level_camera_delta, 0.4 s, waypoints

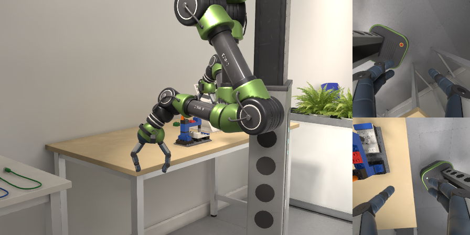R 142 339 2077, 0 100 0, 73 0 -68, 70, tips 0 -44 145, 12 43 147, -12 43 146. L -84 428 1454, 0 100 0, -100 0 -5, 70, tips 0 44 146, 12 -43 147, -12 -43 147. Base. Camera 1310, 0 17 98, 100 0 0

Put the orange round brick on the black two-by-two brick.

done
